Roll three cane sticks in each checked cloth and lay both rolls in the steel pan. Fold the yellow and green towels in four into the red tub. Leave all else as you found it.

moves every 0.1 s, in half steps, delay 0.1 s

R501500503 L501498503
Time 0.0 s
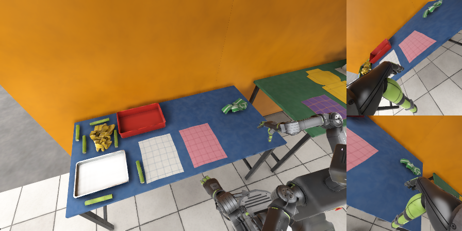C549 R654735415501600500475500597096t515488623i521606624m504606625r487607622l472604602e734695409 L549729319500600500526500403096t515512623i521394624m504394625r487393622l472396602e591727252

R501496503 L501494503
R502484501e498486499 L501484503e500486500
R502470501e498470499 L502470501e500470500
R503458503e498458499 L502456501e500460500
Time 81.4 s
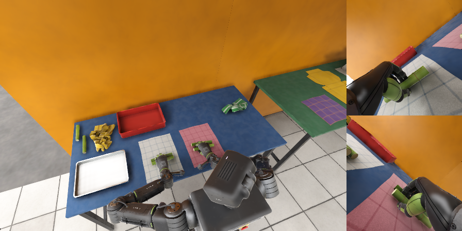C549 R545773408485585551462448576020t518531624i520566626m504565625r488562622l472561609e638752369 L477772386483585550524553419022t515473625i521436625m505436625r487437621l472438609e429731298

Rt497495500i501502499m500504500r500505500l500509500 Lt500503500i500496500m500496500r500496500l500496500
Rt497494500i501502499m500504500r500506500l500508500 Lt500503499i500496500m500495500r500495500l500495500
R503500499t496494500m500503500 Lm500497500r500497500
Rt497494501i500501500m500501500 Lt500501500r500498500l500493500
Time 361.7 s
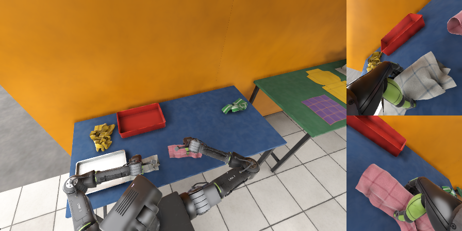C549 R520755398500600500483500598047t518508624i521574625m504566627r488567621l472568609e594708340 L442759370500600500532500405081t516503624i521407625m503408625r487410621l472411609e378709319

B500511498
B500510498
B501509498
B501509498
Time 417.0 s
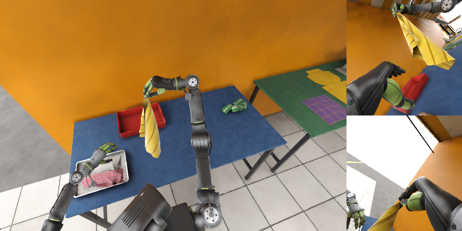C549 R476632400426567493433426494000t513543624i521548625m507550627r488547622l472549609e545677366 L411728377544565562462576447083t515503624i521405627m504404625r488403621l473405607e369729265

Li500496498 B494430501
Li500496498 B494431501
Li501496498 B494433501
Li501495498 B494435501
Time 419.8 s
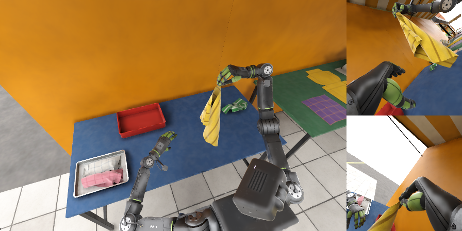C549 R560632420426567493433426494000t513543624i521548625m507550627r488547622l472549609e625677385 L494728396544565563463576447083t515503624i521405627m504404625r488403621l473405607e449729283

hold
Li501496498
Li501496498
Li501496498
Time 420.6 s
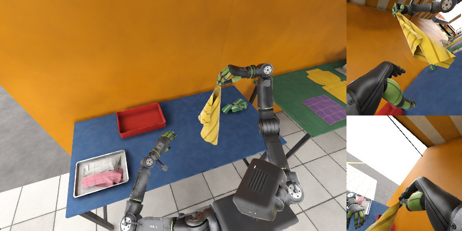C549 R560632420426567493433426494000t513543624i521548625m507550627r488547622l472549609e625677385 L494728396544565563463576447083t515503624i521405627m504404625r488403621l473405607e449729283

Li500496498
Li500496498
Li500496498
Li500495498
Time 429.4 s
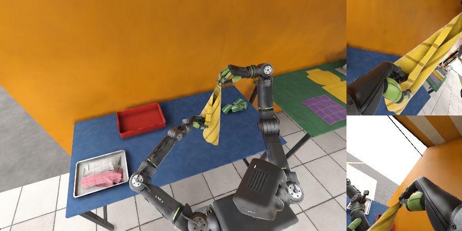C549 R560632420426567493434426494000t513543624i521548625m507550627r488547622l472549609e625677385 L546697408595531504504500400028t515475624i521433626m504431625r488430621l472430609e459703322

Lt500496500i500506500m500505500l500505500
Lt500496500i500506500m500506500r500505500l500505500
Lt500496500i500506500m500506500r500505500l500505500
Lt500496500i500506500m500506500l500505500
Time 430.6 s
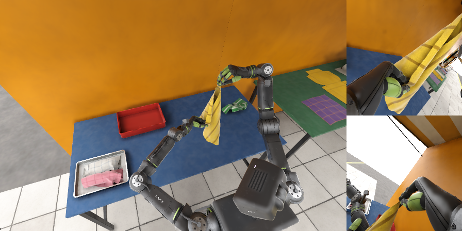C549 R560632420426567493434426494000t513543624i521548625m507550627r488547622l472549609e625677385 L546697408595531504504500400000t514464626i521450625m503451626r488448622l472449609e459703322

Lt502485495i499507498m501505498r500505500
Lt504472488i498515494m501508495
Lt506461479i497522490m502512493
hold
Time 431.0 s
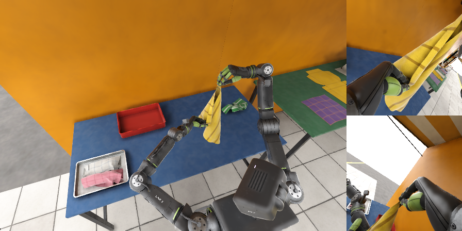C549 R560632420426567493433426494000t513543624i521548625m507550627r488547622l472549609e625677385 L546697408595531504504500400000t514460625i521449626m503453626r488453622l472450609e459703322

Lm502510494
Lt506465481
hold
hold
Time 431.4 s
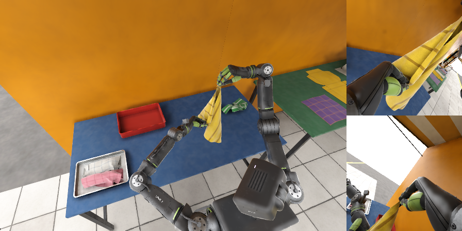C549 R560632420426567493433426494000t513543624i521548625m507550627r488547622l472549609e625677385 L546697408595531504504500400000t514458624i522451625m506453626r488453622l472450609e459703322

hold
hold
hold
hold
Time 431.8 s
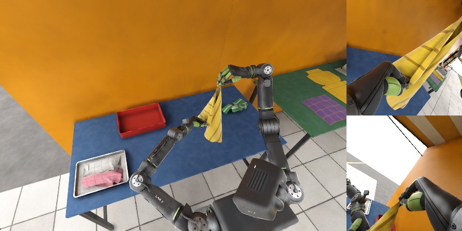C549 R560632420426567493433426494000t513542624i521548625m507550627r488547622l472549609e625677385 L546697408595531504504500400000t514458624i522451625m506453626r488453622l472450609e459703322

hold
hold
hold
hold
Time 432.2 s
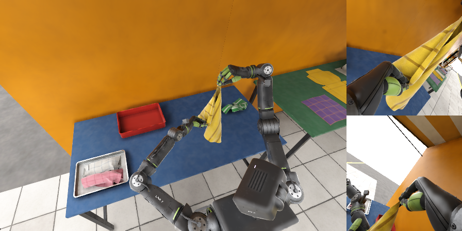C549 R560632420426567493433426494000t513543624i521548625m507550627r488547622l472549609e625677385 L546697408595531504504500400000t514458624i522451625m506453626r488453622l472450609e459703322

hold
hold
hold
hold
R500502496501504498500 L490496494501498503500
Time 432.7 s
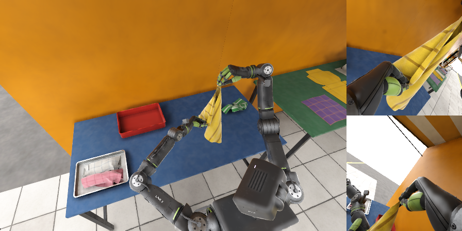C549 R560632420426567493433426494000t513543624i521548625m507550627r488547622l472549609e625677385 L546697408595531504504500400000t514458624i522451625m506453626r488453622l472450609e459703322

R498506493500506496500 L478492489502496505500
R499510491500510494500 L467486485501496509500e483482478
R500514489500514494500 L457482483500496511500e482478474
R500516489500516494500 L453478482499496513500
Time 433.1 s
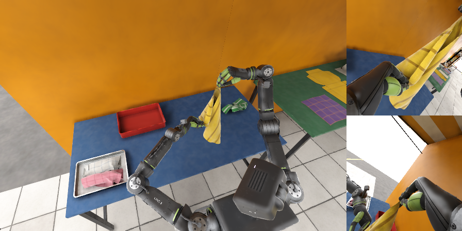C549 R559635419428570499430428499000t513543624i521548625m507550627r488547622l472549609e627681386 L539695406593536507507500400000t514458624i522451625m506453626r488453622l472450609e456700317

R499518491499514491500 L455478483501496513500
R499518491499514491500 L458474481501494513500
R500516489501514492500 L458472481501494513500
R502516490501514492500 L458472481499496513500
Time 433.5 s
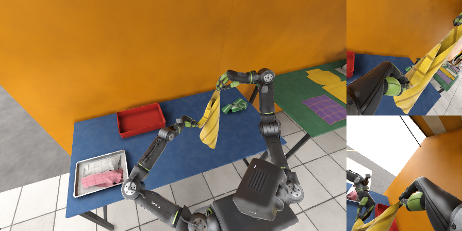C549 R559639418432574505427432506000t514543624i521549625m507550627r488547622l472549609e630684387 L530691403589544510511502401000t514458624i522451625m506453626r488453622l472450609e453697312

R502518490499514491500 L460470482499496513500
R504520491498516493500 L462466483501494515500
R506522490498516493500 L463464484501494515500
R509522488497514490500 L466462482502494518500
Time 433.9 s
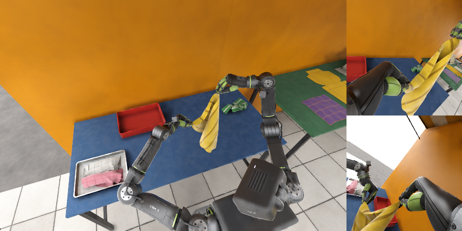C549 R559644416438578512424437515000t513543624i521549625m507550627r488547622l472549609e633687387 L520685399584553514514503401000t514458624i522451625m506453625r488453622l472450609e451693307

R510522491497514490500 L469460481502492522500e499464485
R511522489497514490500 L472458483501492524500e502460488
R515524489497514490500 L474456484501492524500e505462493
R517524489497514490500 L478454485501492524500e508462497
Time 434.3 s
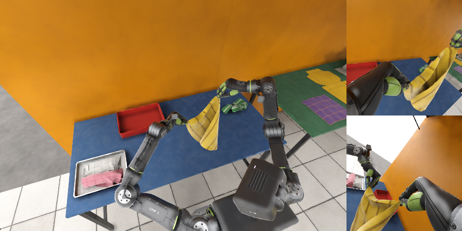C549 R562649414445582517422443525000t514543624i521549625m507550627r488547622l472549609e637689387 L513677396573565518519506402000t514458624i522451625m506453625r488453622l472450609e451686304

R518524492497514492500 L480452486501492524500
R521522491497512492500 L482450485502492522500
R523522492497512490500 L484448485502492522500
R519520490497512492500 L488454487503494520500
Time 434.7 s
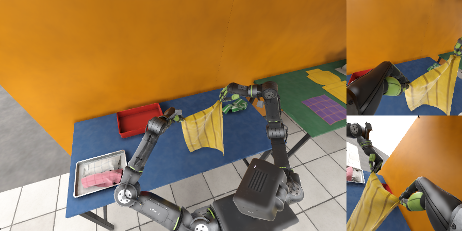C549 R566655413453586520421448534000t514543624i521549625m507550627r488547622l472549609e642691387 L508668393560577523524511403000t514458624i522451625m506453625r488453622l472450609e452678303

R516516493498510493500 L492462488502496518500
R513512494498506495500 L493470491501496513500
R510506495499504497500m498486492 L496478494501496509500
L497488497
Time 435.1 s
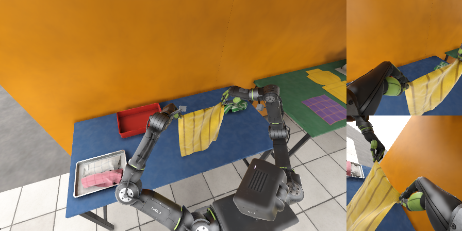C549 R569659412458588521422452540000t514544624i521549625m507551627r488547622l472549609e645692386 L505661391550583526525515404000t514457624i522451625m506453625r488453622l472450609e455671303

R504498500501502498500
R503498499
hold
hold
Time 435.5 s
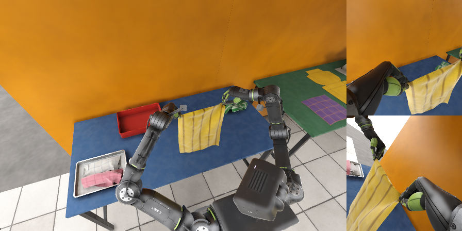C549 R569659412459588522422453541000t512545624i521549625m503550627r488547622l472549609e646692386 L505660391549583526526515405000t514457624i522451625m506453625r488453622l472450609e456670304

hold
hold
hold
hold
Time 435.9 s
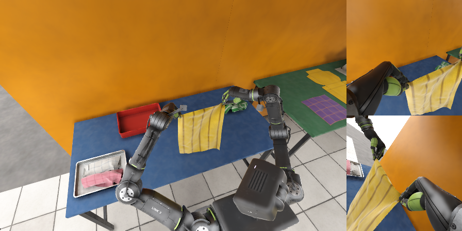C549 R569659412459588522422453541000t512545624i521549625m503550627r488547622l472549609e646692386 L505660391549583526526515405000t514457624i522451625m506453625r488453622l472450609e456670304

hold
hold
hold
hold
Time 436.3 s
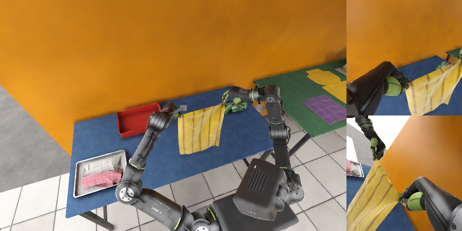C549 R569659412459588522422453541000t512545624i521549625m503550627r488547622l472549609e646692386 L505660391549583526526515405000t514457624i522451625m506453625r488453622l472450609e456670304

hold
hold
hold
hold
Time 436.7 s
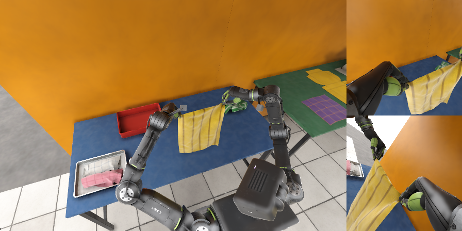C549 R569659412459588522422453541000t512545624i521549625m503550627r488547622l472549609e646692386 L505660391549583526526515405000t514457624i522451625m506453625r488453622l472450609e456670304

hold
hold
hold
hold
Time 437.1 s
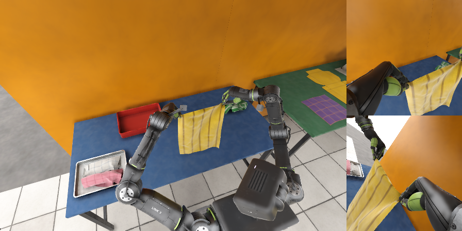C549 R569659412459588522422453541000t512545624i521549625m503550627r488547622l472549609e646692386 L505660391549583526526515405000t514457624i522451625m506453625r488453622l472450609e456670304

hold
hold
hold
hold
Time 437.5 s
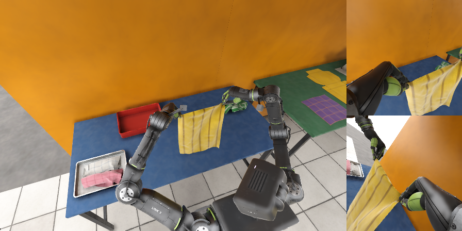C549 R569659412459588522422453541000t512545624i521549625m503550627r488547622l472549609e646692386 L505660391549583526526515405000t514457624i522451625m506453625r488453622l472450609e456670304

hold
hold
hold
hold
